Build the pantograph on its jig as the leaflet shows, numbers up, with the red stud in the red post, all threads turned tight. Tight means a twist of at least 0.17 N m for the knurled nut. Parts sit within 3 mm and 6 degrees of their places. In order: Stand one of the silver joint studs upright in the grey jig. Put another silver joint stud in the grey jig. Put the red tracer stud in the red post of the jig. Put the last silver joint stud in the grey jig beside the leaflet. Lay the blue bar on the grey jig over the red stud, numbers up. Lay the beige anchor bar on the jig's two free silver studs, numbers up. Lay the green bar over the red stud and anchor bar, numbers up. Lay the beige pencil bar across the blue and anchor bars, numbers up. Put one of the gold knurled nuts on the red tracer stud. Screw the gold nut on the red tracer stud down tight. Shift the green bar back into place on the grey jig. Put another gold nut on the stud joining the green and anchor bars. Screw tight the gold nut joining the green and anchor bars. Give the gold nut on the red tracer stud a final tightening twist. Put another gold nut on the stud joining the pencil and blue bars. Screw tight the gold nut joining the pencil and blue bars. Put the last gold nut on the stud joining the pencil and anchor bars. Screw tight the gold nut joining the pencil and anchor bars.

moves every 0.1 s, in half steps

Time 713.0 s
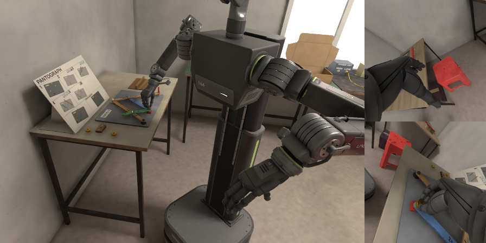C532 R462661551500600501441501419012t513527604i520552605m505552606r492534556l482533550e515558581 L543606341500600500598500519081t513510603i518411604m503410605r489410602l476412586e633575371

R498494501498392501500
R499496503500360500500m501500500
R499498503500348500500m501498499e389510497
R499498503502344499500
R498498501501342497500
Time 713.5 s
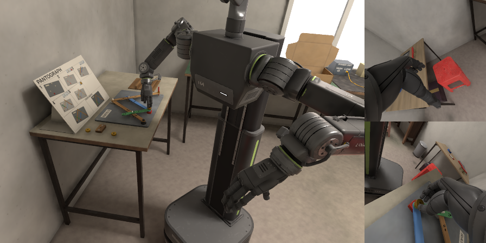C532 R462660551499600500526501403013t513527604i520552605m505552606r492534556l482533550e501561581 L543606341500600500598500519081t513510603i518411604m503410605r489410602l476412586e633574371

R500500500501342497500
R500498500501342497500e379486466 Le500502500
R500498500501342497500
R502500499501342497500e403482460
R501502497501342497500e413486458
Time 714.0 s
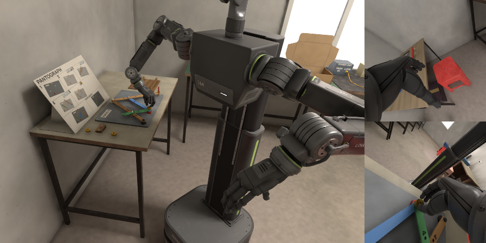C532 R462660551499600500598501481012t513527604i520552605m506552606r492534556l482533550e479559575 L542606341500600500598500519081t513510603i518411604m503410605r489410602l476412586e633575371

R501506497501342497500
R501510497501358497500e444496469
R501512497500440500500e466500480
R503512496500536500500e486498492
R504510498500608500500e506496503
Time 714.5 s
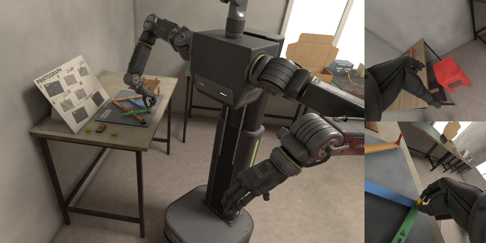C532 R462661551500600500589500546012t513527604i520552605m506551605r492534556l482533550e469558569 L543606340500600500598500519081t513510603i518411604m503410605r489410602l476412586e633575371

R499508498500642500500e520494512
R497506499498654501500t500501500m500502501e536490519
R497506499499658503500
R498506501499658503500t500502500m499503501e558492527
R498506501500660500500m499503502
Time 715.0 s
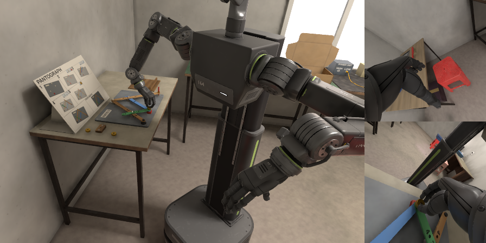C532 R462662551500600500590500457012t512526604i520552605m506550604r492534556l482533550e476555573 L543606341500600500598500519081t513510603i518411604m503410605r489410602l476412586e633575371

R498506501500660500500t501502500e594498535
R499506503500660500500m500503502e637514542
R499506503498660501500m500503502e670532540
R502506499496660502500m500503502e672534527
R502500499496660502500t500499500
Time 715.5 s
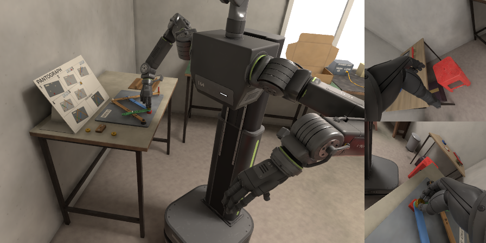C532 R462662551500600501490501401011t513528604i520552605m505551604r492534556l482533550e502557581 L543606341500600500598500519081t513510603i518411604m503410605r489410602l476412586e633575371

R502494499498652501500e627502499
R500492500498610501500
R500492500498562501500m501502502
R500496500498526501500m501500500
R500498500m500498499
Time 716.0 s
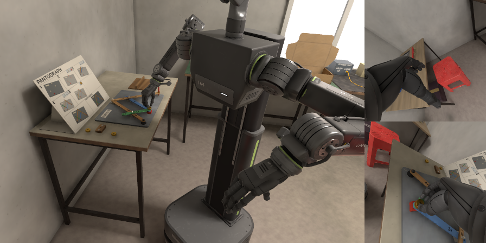C532 R462660551500600501429501430013t512527604i520552605m505554607r492534556l482533550e518557581 L543606341500600500598500519081t513510603i518411604m503410605r489410602l476412586e633575371

hold
hold
R499500498498450501500
R499500498500400500500e457522505
R498500501500364500500e430524506
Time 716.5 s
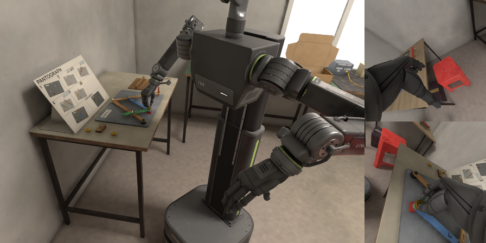C532 R462660551500600500437500422012t512527604i520552605m505552606r492534556l482533550e517559581 L543606341500600500598500519081t513510603i518411604m503410605r489410602l476412586e633575371

R499500503500350500500
R499500503499344498500e384514497
R499500503501342497500
R499498503501342497500
R499500503501342497500
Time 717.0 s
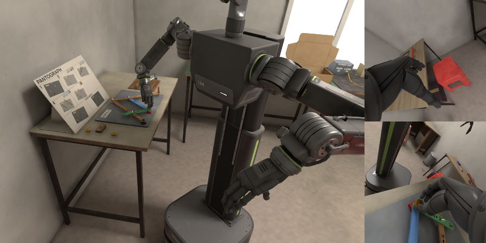C532 R462660551499600500547500412012t512527604i520552605m505552606r492534556l482533550e496561580 L542606341500600500598500519081t513510603i518411604m503410605r489410602l476412586e633575371

R498498501502342499500e384490467 Le500502500
R498498501502342499500e387480459
R500500500501342497500
R501502497501342497500e417484461
R501506497501342497500
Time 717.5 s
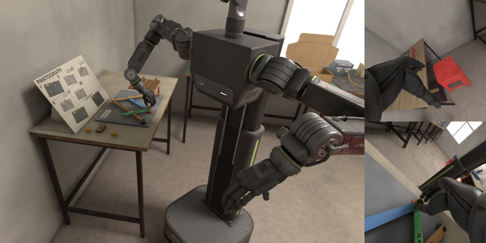C532 R462660551499600500600501503012t512527604i520552605m505552606r492534556l482533550e475558573 L542606341500600500598500519081t513510603i518411604m503410605r489410602l476412586e633574371

R501510497502358499500e443496467
R501512497500442500500e466500480
R504512498500536500500e490498494
R502508499500608500500e510496506
R499508498500642500500e523492513
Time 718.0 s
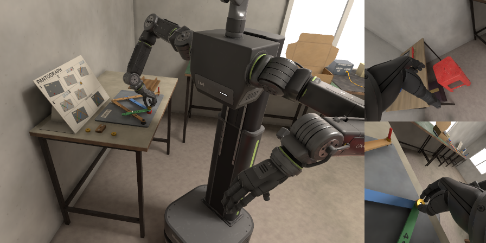C532 R462662551500600500592500539012t513527604i520552605m505551605r492534556l482533550e470557570 L543606340500600500598500519081t513510603i518411604m503410605r489410602l476412586e633575371

R497508499498654501500e532490517
R497506499498658501500e544488522
R496506500498658501500e558494527
R496506502500660500500
R497506504500660500500t501502500m500502502e597498536
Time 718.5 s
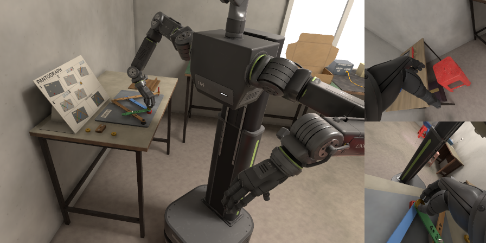C532 R462662551500600500571500430012t512526604i520552605m505550604r492534556l482533550e479555575 L543606341500600500598500519081t513510603i518411604m503410605r489410602l476412586e633575371

R497506504500660500500m501503502e637516542
R499506503500660500500e667532539
R500508500498660501500
R502506499496660502500t500499500m500501502e653522510
R502502499498644501500e625510500 Le503498501
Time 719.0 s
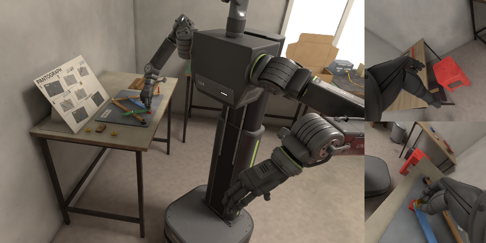C532 R462662551500600501468501405011t512528604i520552605m506551604r492534556l482533550e508558581 L543606341500600500598500519081t513510603i518411604m503410605r489410602l476412586e633575371

R501496502498562501500
R500492500498466501500e507514501
R498494501498392501500m499501501e452518504
R496496502500360500500m499500500
R497498504499348498500m500499499e389514497
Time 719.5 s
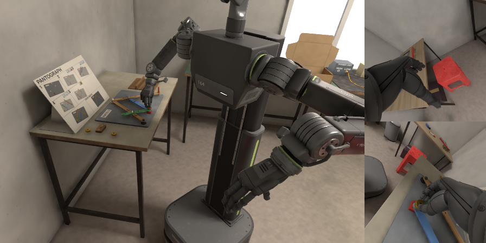C532 R462661551499600500473500404013t513527604i520552605m505553607r492534556l482533550e510561581 L543606341500600500598500519081t513510603i518411604m503410605r489410602l476412586e633574371

R499498503501344497500e368500488
R500498500501342497500m500499499
R500498500501342497500
R498500501501342497500
R498500501501342497500e395488462
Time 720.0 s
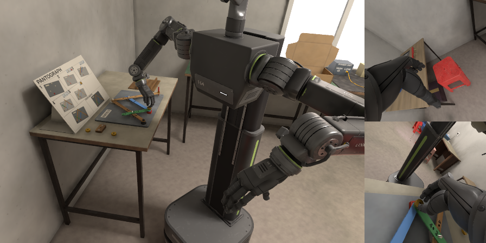C532 R462660551499600500580501441012t513527604i520552605m505552605r492534556l482533550e486561578 L542606341500600500598500519081t513510603i518411604m503410605r489410602l476412586e633574371

R500500500501342497500
R501500497501342497500e420486462
R501504497500342500500
R501510497500358500500e443494467
R501512497500442500500e467498481
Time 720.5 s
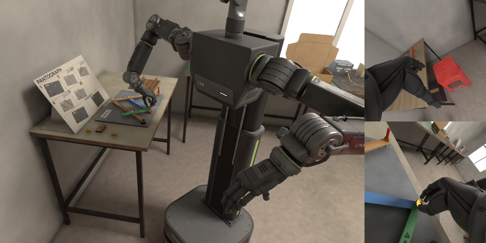C532 R462661552499600500590501544012t513527604i520552605m505552605r492534556l482533550e471558571 L542606341500600500598500519081t513510603i518411604m503410605r489410602l476412586e633574371

R503512496499536498500
R501508497500608500500
R501508497500642500500
R499506498500654500500
R497506499500658500500t500501500e547494524
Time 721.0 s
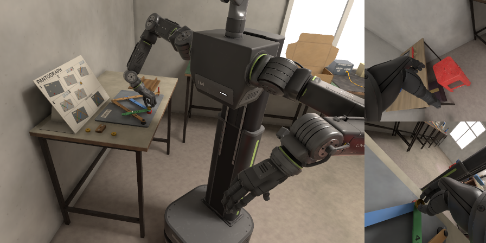C532 R462662551500600500599500489012t512526604i520552605m505550604r492534556l482533550e472557571 L543606341500600500598500519081t513510603i518411604m503410605r489410602l476412586e633574371

R498506501501660502500m500503502
R498506501499660503500
R498506501498660501500e594498535
R497506504500660500500t501502500m500503502e626512538
R499506503500660500500m500504502e666530537
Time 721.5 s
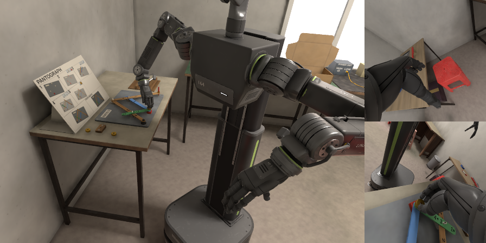C532 R462662551500600501534501406012t512527604i520552605m505551604r492534556l482533550e488555578 L543606341500600500598500519081t513510603i518411604m503410605r489410602l476412586e633574371

R500506500498660501500
R502504499498660501500m500502502e656524510
R500500500496644502500t500499500
R498496501496562502500m500503503e572516497
R498494501498466501500
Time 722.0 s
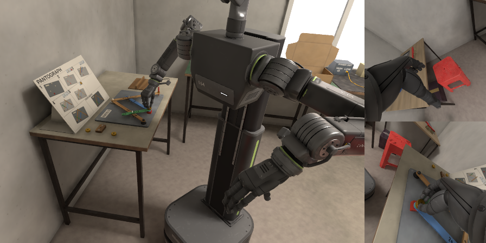C532 R462661551500600501443501418012t513528605i520552605m505553606r492534556l482533550e516559581 L543606341500600500598500519081t513510603i518411604m503410605r489410602l476412586e633574371

R498494501499392498500m500499500
R499496503499360498500m500497498e412518502
R499496503499348498500e384508497
R498498501499344498500
R498498501500342500500
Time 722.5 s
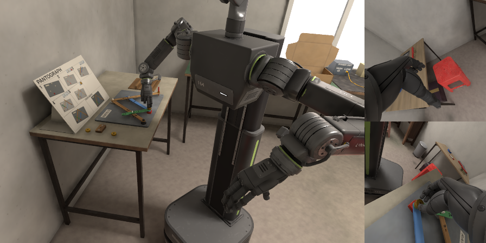C532 R462661551499600500515500401012t513527604i520552605m505552605r492534556l482533550e501562581 L543606341500600500598500519081t513510603i518411604m503410605r489410602l476412586e633574371

R500500500502342499500
R498498501502342499500e381484465
R500498500501342497500e384476459
R502500499501342497500
R501500497501342497500e416488459
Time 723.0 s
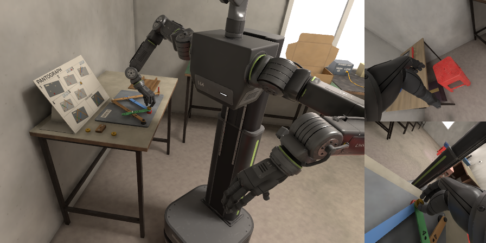C532 R462660551499600500598501481012t513527604i520552605m505552605r492534556l482533550e478559574 L542606341500600500598500519081t513510603i518411604m503410605r489410602l476412586e633575371

R501500497501342497500
R501500497502350499500e447490470
R500500496500392500500
R503500496500440500500
hold
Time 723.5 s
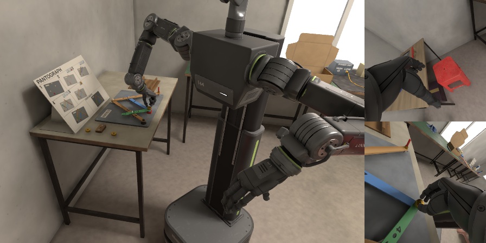C532 R462660551500600500578500562012t513527604i520552605m505552605r492534556l482533550e469557569 L542606341500600500598500519081t513510603i518411604m503410605r489410602l476412586e633574371

hold
hold
hold
R502508499500548500500
R503516501500598500500
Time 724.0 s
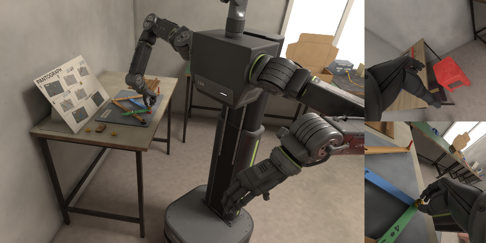C532 R462661551500600500578500562012t513527604i520552605m505552605r492534556l482533550e469557569 L542606341500600500598500519081t513510603i518411604m503410605r489410602l476412586e633574371

R500516500500636500500
R498508501500652500500
R498506501500656500500
R497506504500658500500
R497504504498658501500t504499501e553488526
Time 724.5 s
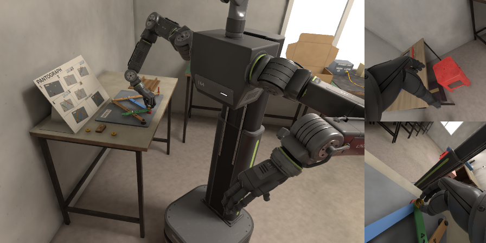C532 R462662550500600500594500467011t509528604i520552605m505552605r492534556l482533550e472555571 L543606340500600500598500519081t513510603i518411604m503410605r489410602l476412586e633574371

R497504506498658501500t506498501
R498504508500658500500e603504542
R500504509500660500500t508497501e645520548
R505504504498660501500t508496502i500499500e684538545
R506504499496660502500t506496502
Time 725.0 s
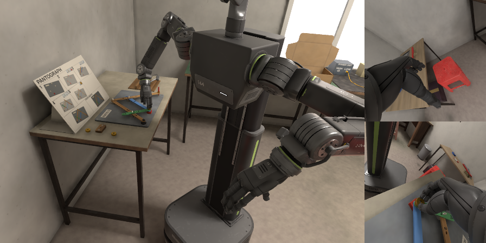C532 R461662551500600502512502401012t513528604i520553605m505553606r492534556l482533550e494556580 L542606341500600500598500519081t513510603i518411604m503410605r489410602l476412586e633574371

R505498497496658502500t504496501e663524511
R502490499496650500500
R500490500496610502500t501500500m500497500
R500490500498562501500t497502499m500497499
Rt496502499m500499499
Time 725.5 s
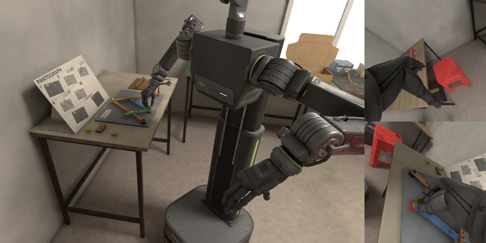C532 R462661551500600500430500429013t517525605i520551605m505551605r492534556l482533550e518557581 L543606341500600500598500519081t513510603i518411604m503410605r489410602l476412586e633575371

R500498500m500501500
Rt498501500
hold
R500500500500492500500t499494500i500507500m500506500
R499500498500478500500t500493500i500508500m500508500
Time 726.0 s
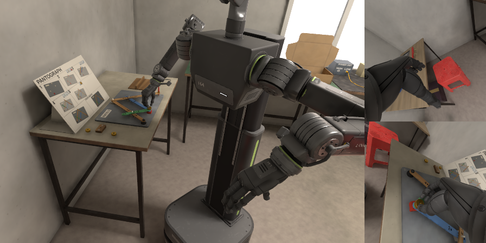C532 R462660551500600500429500430017t513524605i520554605m505554605r492534556l482533550e518557581 L543606341500600500598500519081t513510603i518411604m503410605r489410602l476412586e633575371

R499500498500448500500t500493500
R499500498500414500500m500503500
R500500500500386500500
R499500503500370500500e420520503
R499504503499364498500
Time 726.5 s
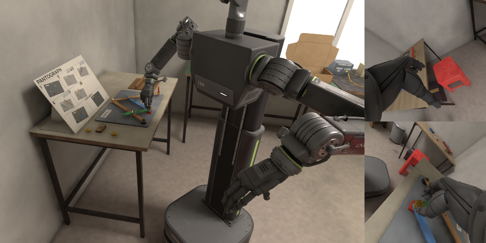C532 R462661551499600500479500402027t513519605i520559605m505559605r492534556l482533550e510560581 L543606341500600500598500519081t513510603i518411604m503410605r489410602l476412586e633575371

R499508503499362498500
R498514501499362498500
R498516501502362499500
R498514501502362499500
R498512501502362499500e390496466 Le500502500
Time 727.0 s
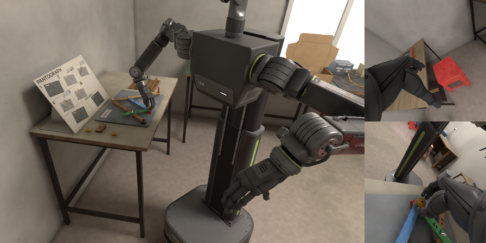C532 R462663551499600500576500435027t513519605i520559605m505559605r492534556l482533550e489563578 L542606341500600500598500519081t513510603i518411604m503410605r489410602l476412586e633574371

R498510501502384499500e408492466
R500508500501426497500e438492474
R502504499e467494486
R502500499500488500500
hold
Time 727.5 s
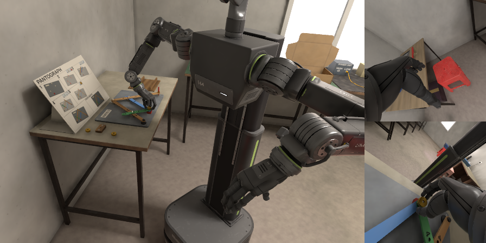C532 R462664551500600500596500471027t513519605i520559605m505559605r492534556l482533550e477562574 L542606341500600500598500519081t513510603i518411604m503410605r489410602l476412586e633574371

hold
R500500500500506500500t500504500i500498500m500497500
R500500500500514500500t500506500i500496500m500495500
R501500502500530500500i500496500m500495500
R503500501500548500500t500502500m500498500
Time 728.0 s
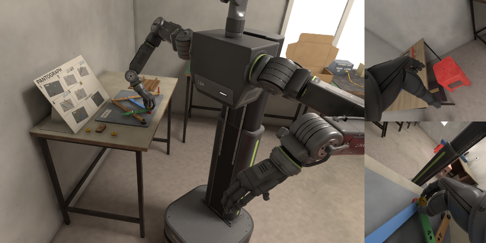C532 R462664551500600500592500462020t512523605i520556605m505555605r492534556l482533550e478562574 L542606341500600500598500519081t513510603i518411604m503410605r489410602l476412586e633574371

R503500501500574500500t500505499m500499499r500500499
R503500501500600500500t501509497i499497499m500497498r500500497l500500498
R503500501500616500500t503513496i499496499m500495498l501500498
R503500501500624500500
R503498501498628501500t506512497i499495499m499495499r500500498l501501498
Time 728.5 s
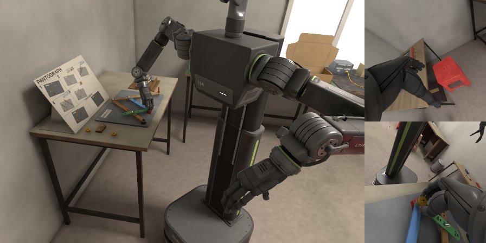C532 R462665551500600501544501410017t509525604i520555605m506554605r492534553l483533548e488561578 L542606341500600500598500519081t513510603i518411604m503410605r489410602l476412586e633574371

R504498498498622501500r500500498
R504498500498588501500t507512497r500500498l500500498
R504498498498550501500t508512497i499494498r500500498l500500498
Rt508512497m500499499r500500498
R504500498t508512497r500500498l500500498
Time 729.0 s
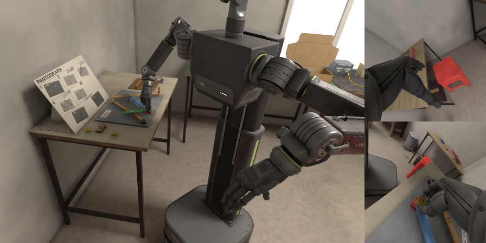C532 R462664551500600500498500400016t510525604i520555605m505552604r492534550l482534545e501561581 L542606341500600500598500519081t513510603i518411604m503410605r489410602l476412586e633574371

Rr500500498
Rt508512497r500501498l500501498
R504500498500492500500t504506499i500497499m500499500r500500499l500500499
R504500498500476500500t499500500i500499500m500499500r500500501l500500501
R504500498500448500500t500499500i500501500m500501500
R504500498500412500500t500498500i500502500m500502500
